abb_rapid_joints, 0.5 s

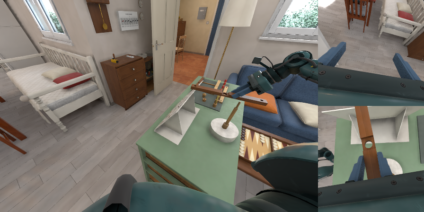R joints 49 94 -44 86 -55 75 -61, 429 -496 335, 39 48 -79, 77 -64 -1, 30. L joints 57 127 -9 141 -93 86 73, 280 443 555, 64 59 -50, 68 -73 0, 110. Torso joints 435. Base. Head -16 40. Camera 111 -23 622, 74 -21 -64, -27 -96 0
T_ROB_R: MoveAbsJ [48.5,93.9,-44.5,85.7,-54.8,74.5,-60.5], vmax, fine, tool0;
T_ROB_R: g_MoveTo 29.5;
T_ROB_L: MoveAbsJ [57.1,127.3,-9.1,141.4,-93.3,86.2,73.0], vmax, fine, tool0;
T_ROB_L: g_MoveTo 110.0;
Set_torso [434.7];
Set_base [0.0,0.0,0.0];
Set_head [-15.6,40.0];

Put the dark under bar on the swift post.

T_ROB_R: MoveAbsJ [45.4,104.9,-56.3,82.8,-43.8,66.4,-70.9], vmax, fine, tool0;
T_ROB_R: g_MoveTo 0.0;
T_ROB_L: MoveAbsJ [57.1,127.3,-9.2,141.4,-93.3,86.2,73.0], vmax, fine, tool0;
Set_base [0.1,0.2,0.0];
Set_head [-15.5,40.0];
